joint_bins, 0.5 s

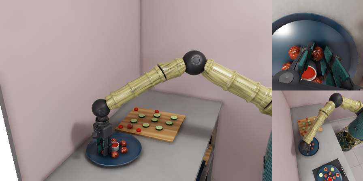R joints 118 1 35 64 -35 -65 -35, 919 28 832, -1 0 -100, 94 -35 -1, 30. Torso joints 481. Base. Camera 384 1049 1659, 31 -86 -41, -94 -33 -1

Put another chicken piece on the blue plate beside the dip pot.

128 127 127 128 128 128 130 84 128 128 128 128
